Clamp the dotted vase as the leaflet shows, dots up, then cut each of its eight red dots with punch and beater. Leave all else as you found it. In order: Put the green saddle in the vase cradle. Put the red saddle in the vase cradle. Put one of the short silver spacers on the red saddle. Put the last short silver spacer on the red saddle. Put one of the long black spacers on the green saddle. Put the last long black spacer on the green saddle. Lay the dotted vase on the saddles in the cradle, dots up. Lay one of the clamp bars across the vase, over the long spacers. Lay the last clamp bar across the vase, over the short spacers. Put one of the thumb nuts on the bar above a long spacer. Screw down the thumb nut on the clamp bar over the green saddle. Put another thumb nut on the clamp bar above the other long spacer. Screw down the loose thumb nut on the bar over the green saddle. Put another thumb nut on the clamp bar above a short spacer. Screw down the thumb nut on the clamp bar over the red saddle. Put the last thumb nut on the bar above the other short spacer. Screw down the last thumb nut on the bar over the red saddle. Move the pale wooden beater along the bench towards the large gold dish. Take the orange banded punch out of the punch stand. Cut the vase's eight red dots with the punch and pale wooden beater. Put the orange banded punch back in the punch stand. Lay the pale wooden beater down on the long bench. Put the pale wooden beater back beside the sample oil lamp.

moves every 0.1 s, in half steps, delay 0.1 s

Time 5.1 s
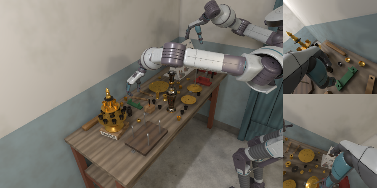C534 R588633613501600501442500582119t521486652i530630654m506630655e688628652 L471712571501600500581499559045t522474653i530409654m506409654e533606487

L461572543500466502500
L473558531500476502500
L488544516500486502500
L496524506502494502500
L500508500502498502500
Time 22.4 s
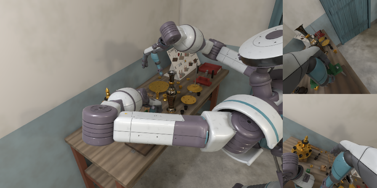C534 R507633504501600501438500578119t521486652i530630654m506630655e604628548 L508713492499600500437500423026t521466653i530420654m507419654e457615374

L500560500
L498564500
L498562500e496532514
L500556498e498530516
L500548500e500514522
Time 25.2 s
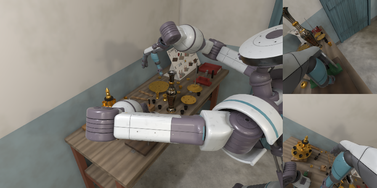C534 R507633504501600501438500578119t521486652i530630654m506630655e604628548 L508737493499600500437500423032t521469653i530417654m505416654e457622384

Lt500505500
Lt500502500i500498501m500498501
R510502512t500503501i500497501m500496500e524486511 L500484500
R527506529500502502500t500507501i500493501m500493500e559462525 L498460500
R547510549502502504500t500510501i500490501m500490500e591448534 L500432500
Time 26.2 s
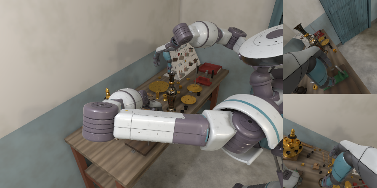C534 R525640523497600503441496581086t522504653i530611655m506612654e635615558 L508712492499600501437500422043t521474653i530411655m505410655e458613376

R572536572502510504500t500511500i500489500m500488500 L403474470498484500500
R572538568502510504500t500510500i500489500m500488500 L393482462498482500500
R576538570502512504500t500509500i500489500m500488500e606532504 L393482458498482500500
R578540570500512504500t500509500i500489500m500489500e608526498 L395482458500480500500
R578538568500514506500t500509500i500489500m500489500e604526492 L399482456500478500500
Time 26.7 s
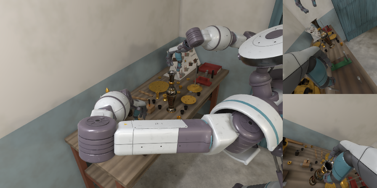C534 R544650543492600504450493586054t522519654i530594655m506594655e663625561 L482705484499600501449500414043t521474653i530411655m505410655e459614358

R576542568500516506500t500509500i500494500m500495500e600530488 L399484452498476500500
R576542568502516506500t500509500i500494500m500495500e598536484 L397484454498476502500
R575546566500516504500t500503499i500496499e592540480 L397486456498478502500
R577546566500518506500t501510498i500490498m500494499e589532474 L395486462498480500500
R575544566500520506500t500501500i500499500m500499500 L391484468500484500500
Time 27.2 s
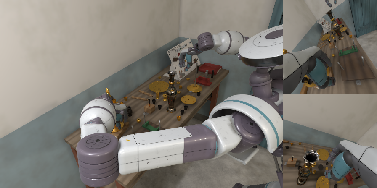C534 R564661560488599505463490592033t522530653i530583654m506584655e690633557 L455700472499600500468500405043t521474653i530411655m505410655e462617341

R575550564500522506500t500502500i500499500m500499500 L389490474500488500500
R575550564498524506500t500507498i500497499m500498499 L388492480500490500500
R573550564498524506500t499500500i500502500m500501500 L392494486498492500500
R573552566498526506500e569506466 L400496486498494500500
R571554564498526508500e557502469 L420496488500496500500e490506520
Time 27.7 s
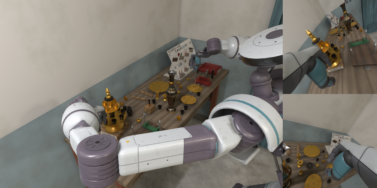C534 R584674578483598507483490598024t522536652i530580654m506582654e712639549 L426698466501600500478500402043t521474653i530411655m505410655e462619341

R569554564498528506500t500498501e549504473 L442496489500496502500
R569556564498530506500 L468502491
R566552569498530506500 L486494500
R564558571496530504500
R558558575496532504500
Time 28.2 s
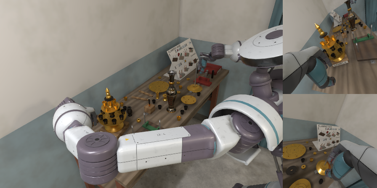C534 R600687594479597509507492599030t521533653i530583654m506583654e724640542 L415697464500600500480500402043t521474653i530411655m505410655e461619344

R554556577498532504500
R550554579498530504500e498508500
R546552583498530502500e490506506
R542552587496528500500
R538552589496526500500
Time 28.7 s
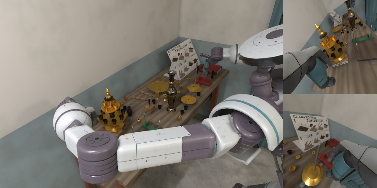C534 R616703617479597512537497593029t521533653i530583654m506583654e725643541 L415697464500600500480500402043t521474653i530411655m505410655e461619345

R534548591498524500500
R530546593498522498500
R526546593498520498500
R522542590500518498500e449516525
R518540584500516498500
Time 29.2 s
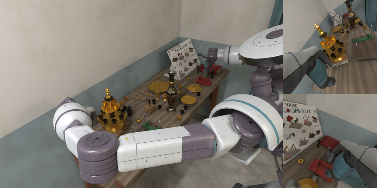C534 R624716641482598512556500583029t521533653i530583654m506583654e716648546 L415697464500600500480500402043t521474653i530411655m505410655e461619345

R511534564500512498500
R505534536500508500500
R500522514502504500500
R500508504
hold
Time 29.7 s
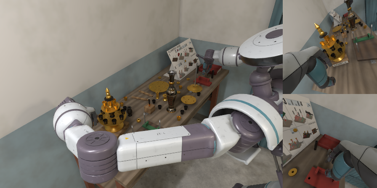C534 R627724653484598512562501578029t521533653i530583654m506583654e706652550 L415697465500600500480500402043t521474653i530411655m505410655e461619345

hold
hold
hold
R496522496
R494542494
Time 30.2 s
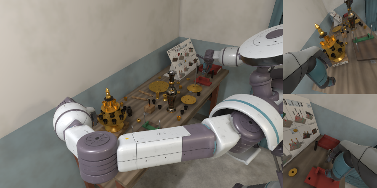C534 R627724653484598513562500578029t521533653i530583654m506583654e706652550 L415697464500600500480500402043t521474653i530411655m505410655e461619345

R494556496
R496552500
R500546500e492510502
R502534500
R500516500
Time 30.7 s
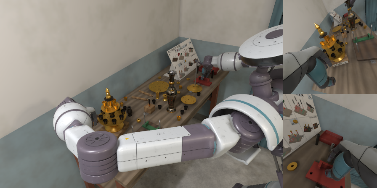C534 R626738652484598513562500578029t521533653i530583654m506583654e704657550 L415697465500600500480500402043t521474653i530411655m505410655e461619345

hold
R500500500
Rt500502500m500499500
Rt500506500i500496500m500495500
hold
Rt500505500m500495500
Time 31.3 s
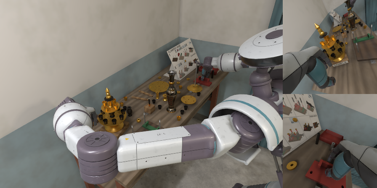C534 R626739652484598513562500578024t521536653i530581654m506581654e703657550 L415697464500600500480500402043t521474653i530411655m505410655e461619344

Rt500505500i500496500m500495500
Rt500504500i500496500m500495500
Rt500504500i500496500m500495500
Rt500505500i500496500m500495500
Rt500505500i500496500m500495500
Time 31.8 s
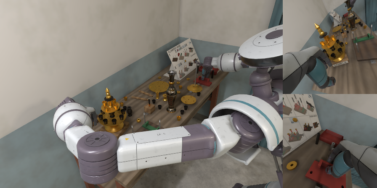C534 R626739652484598513562500578011t522543653i530575654m506573654e703657550 L415697464500600500480500402043t521474653i530411655m505410655e461619344

Rt500500499i500496500m500495500
Rt500499500i500496501m500500499
Ri500495500m500501499
Ri500494500
Rt500506498i500496498m500498500
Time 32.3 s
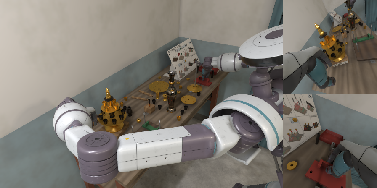C534 R626739652484598513562500578008t521542654i530570655m506571654e703657550 L415697464500600500480500402043t521474653i530411655m505410655e461619345

Rt501516495i500491497m500495499
Rt503525491i499486494m500492497
Rt503526490i499483493m500492497
Rt503526490
Ri500483493
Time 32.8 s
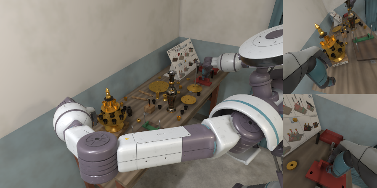C534 R626739652484598513562500578004t521545653i529569655m505569654e703657550 L415697465500600500480500402043t521474653i530411655m505410655e461619344

hold
Rm501492496
R500496500
R500476498
R502452496500498500500
R508426488502494500500
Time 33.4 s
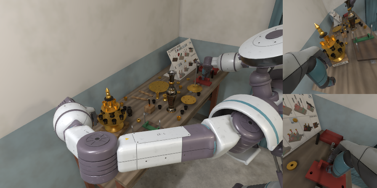C534 R626737652484598513562500578004t521545653i531568655m506569654e704657550 L415697465500600500480500402043t521474653i530411655m505410655e461619344

R513414474502490500500
R519412450502482500500e567456475
R520418430502474498500e583452462
R516432412504466498500
R508448402502462498500
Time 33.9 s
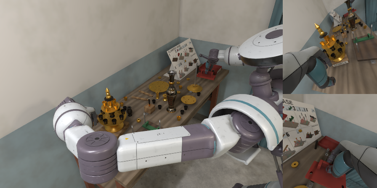C534 R629717642483598513552497586004t521545653i531568655m506569654e718647545 L415697465500600500480500402043t521474653i530411655m505410655e461619345

R498460398502460498500
R488466400502460498500
R480472400500460498500
R474476401500460496500
R468480403500458496500
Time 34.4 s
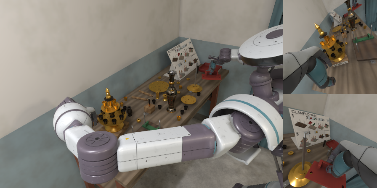C534 R629706619482598511522493597004t521545653i531568655m506569654e737640532 L415697464500600500480500402043t521474653i530411655m505410655e461619345

R460482403500458498500
R454482403498460498500
R448484405498460496500
R444486405500460496500
R440486405500460496500
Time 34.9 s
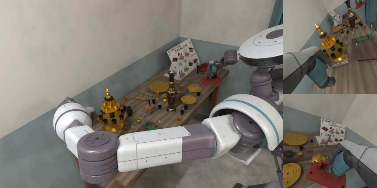C534 R618700590482598505482492598004t521545653i531568655m506569654e743637527 L415697464500600500480500402043t521474653i530411655m505410655e461619345

R436486407498460498500
R432488409498460498500
R428490410498460496500e471506529
R424490410498460496500
R420488414498460496500
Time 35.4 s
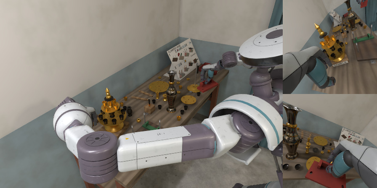C534 R601697566485599499448493585004t521545653i531568655m506569654e739638531 L415697464500600500480500402043t521474653i530411655m505410655e461619345

R420492414496460496500
R418492418496462496500
R418490420498464498500t504525491m501491496e425516548
R416492420498464498500e417510550
R414492420498462498500
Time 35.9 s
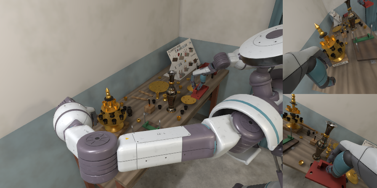C534 R580694543490599494422496562004t521545653i531568655m506569654e723643543 L415697464500600500480500402043t521474653i530411655m505410655e461619345

R414494422496462496500
R412490424496464498500 L498498500
R412494426496464498500e391510538
R412496426498464498500e387506534
R410494428498464498500e383508529
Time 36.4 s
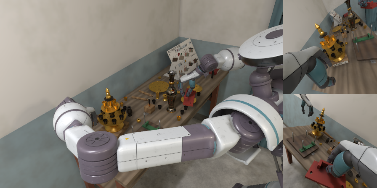C534 R558693522496599489405500533004t522545653i531568655m506569654e696646555 L415697464500600500480500402043t521474653i530411655m505410655e461619345

R408496428496464498500e378510523
R408496430496464498500e376510515
R408498430498464498500e376508509
R406498430498464500500e378506503
R406502430496464500500e376508495
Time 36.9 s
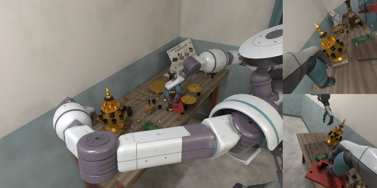C534 R534692503503599487400503499004t522545653i531568655m506569654e663648560 L415697465500600500480500402043t521474653i530411655m505410655e461619345

R406502432496464500500e376512487
R405500434496464500500e378510481
R405502436496464500500e377512473
R405506436496464500500e377514465
R407508436496462500500e379516457
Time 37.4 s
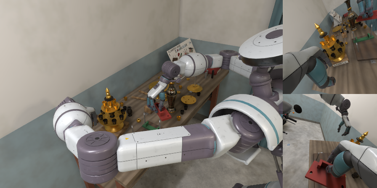C534 R512692487508599485405503469004t522545653i531568655m506569654e629651556 L415697464500600500480500402043t521474653i530411655m505410655e461619345

R407510436498462502500e381518449
R409510438496462502500e385520441
R413514442496462502500e391520436
R423516452498464502500
R439518461498468502500
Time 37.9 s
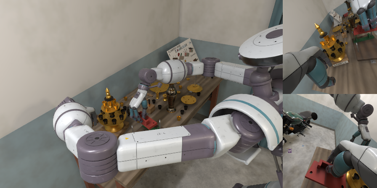C534 R485695469514598485424501435004t522545653i531568655m506569654e598655542 L415697464500600500480500402043t521474653i530411655m505410655e461619345

R463518477498478502500
R486520490500488500500
R498514498
hold
hold
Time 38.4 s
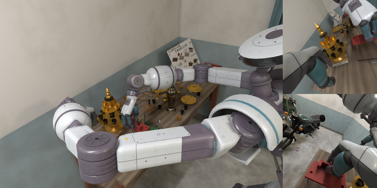C534 R476700463517598487437500422004t522545653i531568655m506569654e585659533 L415697464500600500480500402043t521474653i530411655m505410655e461619345

R500498500500500502500
hold
R500502500
R504510498
R506522496500502502500
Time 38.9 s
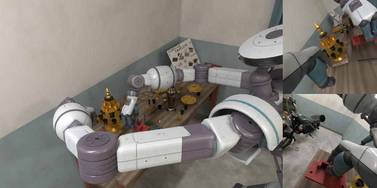C534 R476700463516598487437500422004t522545653i531568655m506569654e586660533 L415697464500600500480500402043t521474653i530411655m505410655e461619345

R506524496
R506520496t505525491m500490495
R504514498
R502512498502500502500e502500502
R500510500e502498502
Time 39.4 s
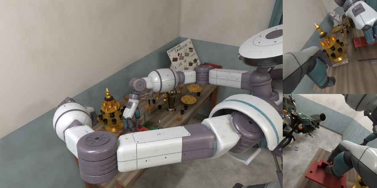C534 R477705462515598486437499423004t522545653i531568655m506569654e587663533 L415697464500600500480500402043t521474653i530411655m505410655e461619345

R500508500500500500500
R500506500
hold
hold
R500510500
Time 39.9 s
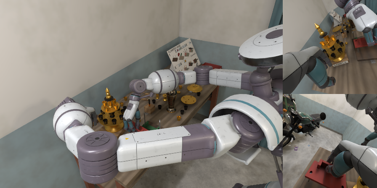C534 R477707462514598487437499423003t522545653i531568655m506569654e588664533 L415697464500600500480500402043t521474653i530411655m505410655e461619345

R502522502498500502500
R502534502
R502542504
R502554504498500500500t501524490m500493496e508526496
R500574504e508534494
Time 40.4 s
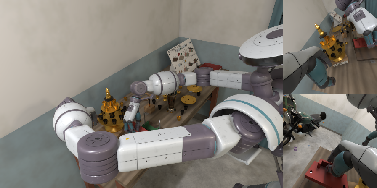C534 R477710462513598486437497423003t524546653i531570655m506569654e589666533 L415697464500600500480500402043t521474653i530411655m505410655e461619345

R500594504e510546492
R500614502e512556488
R488508502500500498500e500500500
hold
L486506502
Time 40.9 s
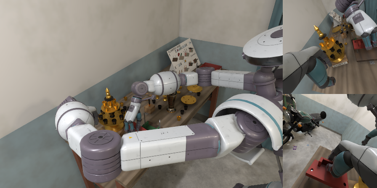C534 R478711462513598488437498423002t525550650i531574656m505573655e588666533 L417696464499600500480500402043t521474653i530411655m505410655e461619345

hold
hold
R496508502
R496506502
R498504502
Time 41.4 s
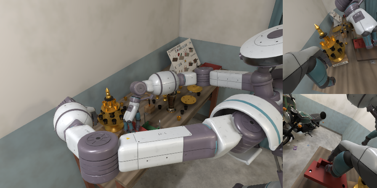C534 R477711462513598487437498423003t527547652i531571655m505570654e588666533 L415697464500600500480500402043t521474653i530411655m505410655e461619345

R498502500
R500502500
R500500500
R500496500
R498494500
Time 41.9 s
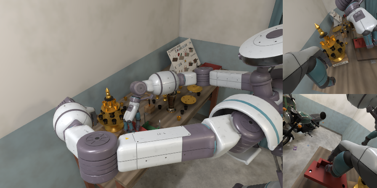C534 R477711462513598486437497423003t526547652i531571655m505570654e589666533 L415697464500600500480500402043t521474653i530411655m505410655e461619345

hold
hold
hold
R502500502494500506500
R506502506488500512500
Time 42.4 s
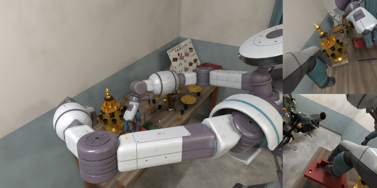C534 R477710462512598486437497423003t526546652i531570655m505570654e589666533 L415697464500600500480500402043t521474653i530411655m505410655e461619345

R508508510488502516500
R510516510490502514500
R506524508492500510500
R504532506494500504500t499521492i498479491m501490496e518524502
R504538504
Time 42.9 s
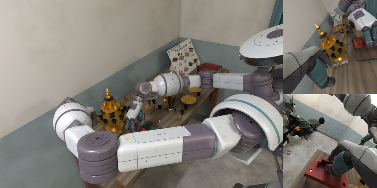C534 R478711463501597477438483424003t527550651i531573656m505573655e596674535 L415697464500600500480500402043t521474653i530411655m505410655e461619345

R502544504
R502552504
R500562504
R500570502
R500576502
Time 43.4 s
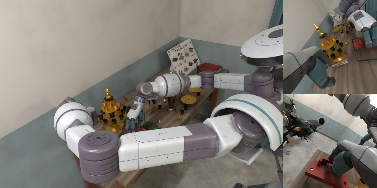C534 R478712463499597476438481424001t527554649i529576656m505575656e597674535 L416696464500600500480500402043t521474653i530411655m505410655e461619345

R498584500
R498590500
R490506502500500498500t497511497e500500500 L488510502
R488504500500500498500e498496500
hold
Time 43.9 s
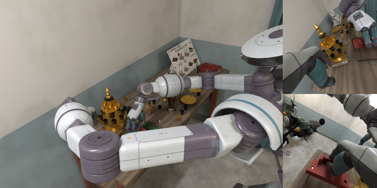C534 R478712464499597475439480424001t528555649i529577657m505575656e598676535 L415698464500600500480500402043t521474653i530411655m505410655e461619345

R496514502
hold
hold
R496512502
R496510502
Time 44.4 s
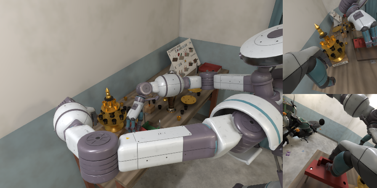C534 R478712464499597475439480424001t528554649i529575656m505574656e598676535 L415697464500600500480500402043t521474653i530411655m505410655e461619345

R498508502
hold
R500506500
R500504500
hold
R500508500
R500514500
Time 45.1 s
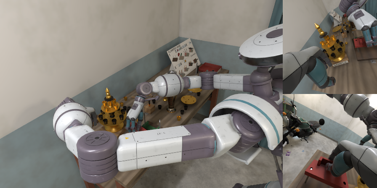C534 R478711464499597475439480424001t528553649i529575656m505574656e598675535 L415697464500600500480500402043t521474653i530411655m505410655e461619345

R500518500
R500500500 L498502500
R500500502 L498502500
hold
Rt498516494i500476491
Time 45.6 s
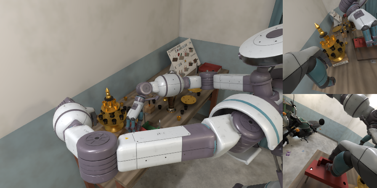C534 R478711464499597475438480424001t528553650i529575656m505574656e598676535 L414697464500600500480500402043t521474653i530411655m505410655e461619345

hold
hold
R500498502
R500494502
hold
hold
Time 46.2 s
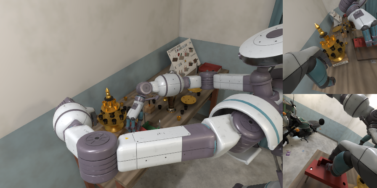C534 R478711464499597476438480424001t528553650i529575656m505573656e598675536 L415697464500600500480500402043t521474653i530411655m505410655e461618345

hold
hold
R500498498498498500500
R500496498496496502500
R500496496496494502500
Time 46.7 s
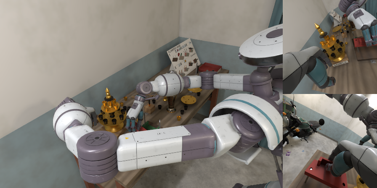C534 R478710464499597475439480424001t528552650i529575656m505573656e598675535 L415697464500600500480500402043t521474653i530411655m505410655e461618345

R500496496496492502500t498519493i500478492m501490495
R500498496494492502500
R498498496494494502500
R498498498496496500500
hold
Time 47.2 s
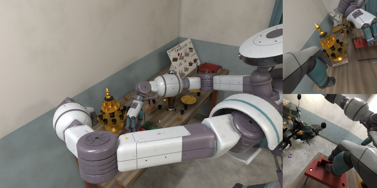C534 R478710463499596471444475421002t527550651i530573656m505572656e597678534 L415697464500600500480500402043t521474653i530411655m505410655e461618345

R500498498500500500500t499521491i499480492m501491496
R500500498
hold
R498502500500500496500
R496504500498500492500
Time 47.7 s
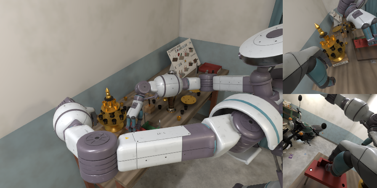C534 R478709463500595470445475420002t527550652i529573656m506572655e597678533 L415697464500600500480500402043t521474653i530411655m505410655e461618345

R494506500496502490500
R494508500496502490500t500522491m500492497
R494508500498500490500
R496508500498500490500
R498508500
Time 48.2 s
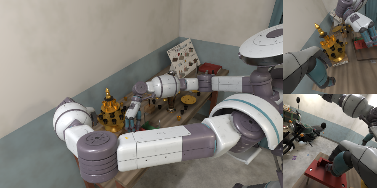C534 R477711463508594468443478421002t527550652i529573656m505572656e593677531 L415697464500600500480500402043t521474653i530411655m505410655e461618345

R498510500
R498510500
R500510500
R500510500
R500510500t501523490e500496502
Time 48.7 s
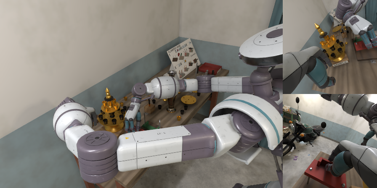C534 R477714463510594467442479421002t527550652i529573656m505572656e592678530 L415697464500600500480500402043t521474653i530411655m505410655e461618345

R500508498e498496502
R500506500
R500506500
hold
hold
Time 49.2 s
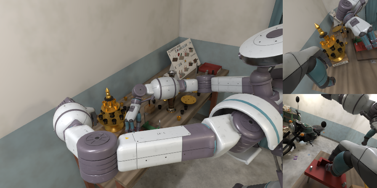C534 R477716463510594467442479421002t527550651i529574656m505572656e593678530 L415697464500600500480500402043t521474653i530411655m505410655e461619345

hold
R500502498502500500500
R500506500502500502500
R500510500
R502512500502500504500
R502512500
